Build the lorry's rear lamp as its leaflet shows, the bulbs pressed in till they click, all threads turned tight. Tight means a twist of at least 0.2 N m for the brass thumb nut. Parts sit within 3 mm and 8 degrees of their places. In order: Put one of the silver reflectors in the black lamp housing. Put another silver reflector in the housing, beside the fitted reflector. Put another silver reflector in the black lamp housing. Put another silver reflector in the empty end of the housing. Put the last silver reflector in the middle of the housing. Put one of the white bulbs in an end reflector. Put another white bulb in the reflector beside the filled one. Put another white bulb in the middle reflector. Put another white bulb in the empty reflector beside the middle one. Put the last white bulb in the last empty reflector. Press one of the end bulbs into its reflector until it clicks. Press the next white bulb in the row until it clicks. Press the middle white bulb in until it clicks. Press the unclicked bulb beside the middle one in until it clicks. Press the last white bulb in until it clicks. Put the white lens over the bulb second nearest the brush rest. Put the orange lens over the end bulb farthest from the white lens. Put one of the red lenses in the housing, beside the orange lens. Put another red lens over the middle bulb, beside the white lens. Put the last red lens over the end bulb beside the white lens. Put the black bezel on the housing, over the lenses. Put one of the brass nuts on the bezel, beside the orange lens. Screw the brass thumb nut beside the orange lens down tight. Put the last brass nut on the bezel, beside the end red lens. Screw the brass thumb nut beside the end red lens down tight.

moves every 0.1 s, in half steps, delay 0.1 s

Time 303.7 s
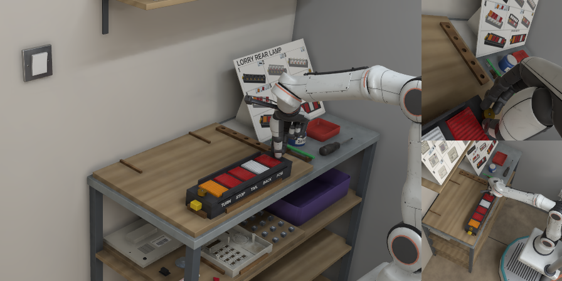C527 R571721681500600500525500597013t516550675i534582678m508587678r486561579l469560572e633626572

Rt517531488i496484494
Rt513524492i497488496m500486494
R506498499500498500500t505508498i499496499m501495498
R506498499500492500500t500499500i500501500m501500500
R506500499500486500500t500499500i499502500m500501500
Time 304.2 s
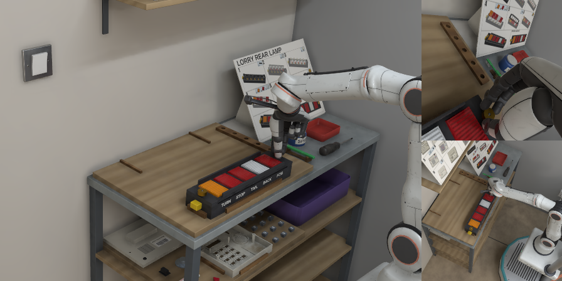C527 R571721681500600500523500597014t516550676i535582678m508587678r486561579l469560572e633626572

R504498498500480500500t500499500i499502500m500502500
R504496498498478500500t500499500i499502500m500503500
R504494498498476502500t501494500i500506499m500506500r500499502l500499502
R504490498500474502500t503492500i499509499m500506500
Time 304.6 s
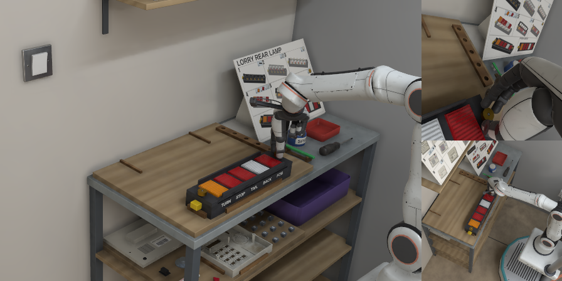C527 R572721681501600499508500600021t516547676i535587678m509590678r486561579l469560572e636625570

R504486500502478502500t504494501m500503500r500497508l501497507
R502488500500486500500i499503500r500498505l501498504
Rt502499500i500499500m500499500r500496506l501498507
Rr500497505l501499506
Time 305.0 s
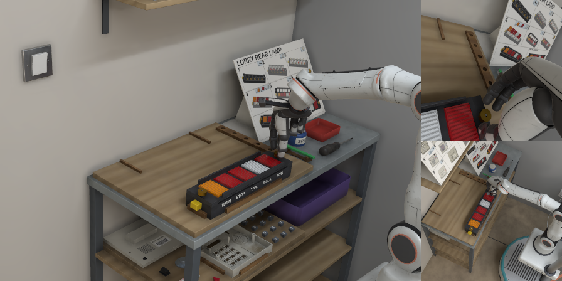C527 R572719681501600500494500600034t520540677i534595678m509595678r486558586l469557578e638625568

Rl501499505
R502494500t501496500i500503500m500503500r500500502
R502470498t501491500i500509500m500509500r500501502l500500501
R504442496500498500500t500486500i500514500m500514500
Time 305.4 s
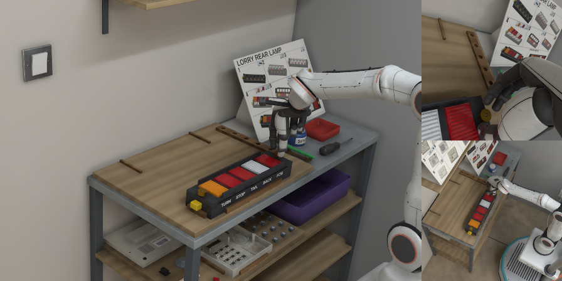C527 R572718681501600499494501600035t521538676i534594678m509595678r486555591l470555584e638625568

R506424481500486500500t500485500i500515500m500515500r500501502
R511430465500474500500
R512438457500468500500
R511450453500464500500
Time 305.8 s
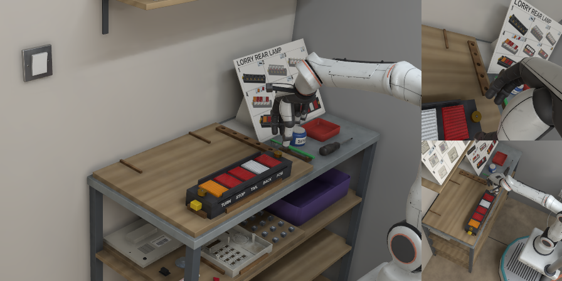C527 R573705677500600500484500599069t521522676i534612678m509612678r486556593l470555584e643625561

R509460453498464500500
R510468461498470500500
R506480477498482502500
hold
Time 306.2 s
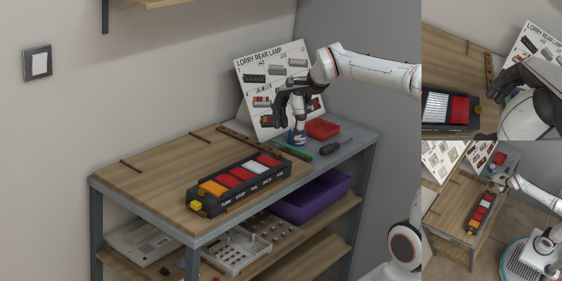C527 R575695667501600501460500591071t521520676i534612678m509613678r486557594l470555584e649625552

R502500500
hold
hold
R500500500
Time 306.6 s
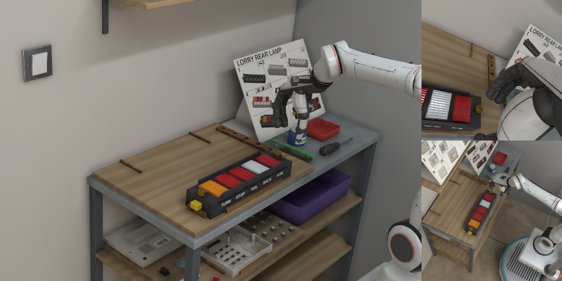C527 R575694666500600500457500590071t521520676i534612678m509613678r486557594l470555584e650625551

hold
hold
hold
hold
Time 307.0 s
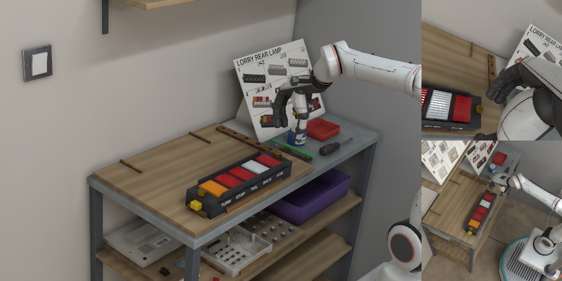C527 R575694666500600500458500591071t521520676i534612678m509613678r486557594l470555584e650625551

hold
hold
hold
hold
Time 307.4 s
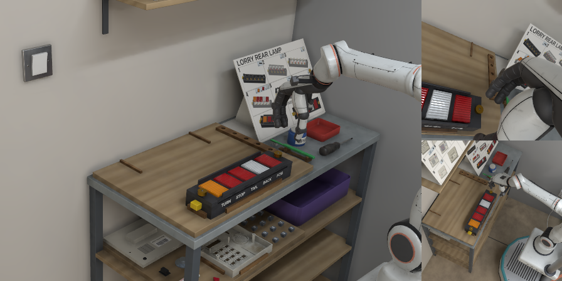C527 R575694666500600500458500591071t521520676i534612678m509613678r486557594l470555584e650625551

done
